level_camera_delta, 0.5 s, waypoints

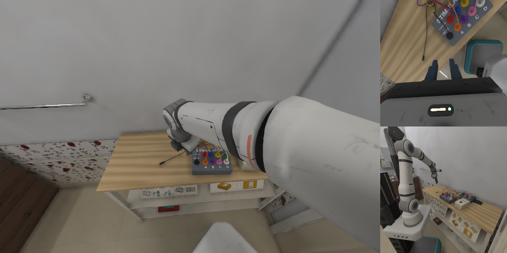R -22 429 316, 3 98 20, 76 11 -64, 28. Base. Head 46 43. Camera 663, 0 68 73, 100 0 0

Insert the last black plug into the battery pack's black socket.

R410585572451517546500
